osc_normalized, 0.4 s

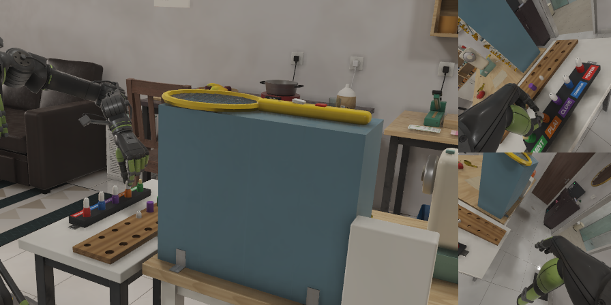R 482 -124 288, 0 0 -100, 100 0 0, 96, tips 15 -12 123, 21 106 124, 4 106 125, -13 107 122, -28 104 102. L 478 275 68, 2 -1 -100, -97 23 -2, 1, tips 16 -35 124, 17 -57 125, 7 -44 65, -10 -42 58, -22 -41 53. Base. Camera 1472 -647 538, -55 79 -27, 81 58 4

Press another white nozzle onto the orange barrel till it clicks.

[-0.002, -0.002, 0.001, 0.000, 0.000, 0.000, -1.00, 0.000, 0.000, 0.000, 0.000, 0.000, 0.000, 0.000, 0.000, 0.000, 0.000, 0.000, 0.000, 0.000, 0.000, 0.000, -0.001, -0.003, -0.034, 0.000, 0.000, 0.000, 1.00, 0.000, -0.006, -0.003, 0.000, 0.000, 0.000, 0.000, 0.001, -0.009, 0.001, -0.007, -0.006, 0.000, 0.000, -0.006, 0.000, 0.000, 0.000]
